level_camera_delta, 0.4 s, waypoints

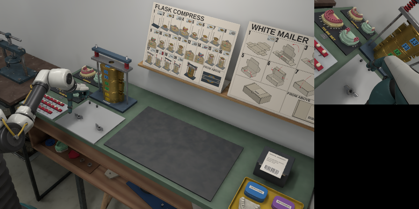R -319 839 1122, 0 100 0, 33 0 95, 96, tips 15 -13 123, 23 106 124, 6 106 126, -10 40 66, -22 39 59. Base. Camera 934, 3 59 80, 100 -5 0

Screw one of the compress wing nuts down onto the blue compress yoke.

R497509498500500500500t500500500i500500500m500500500r500500499l500500500 B500500500
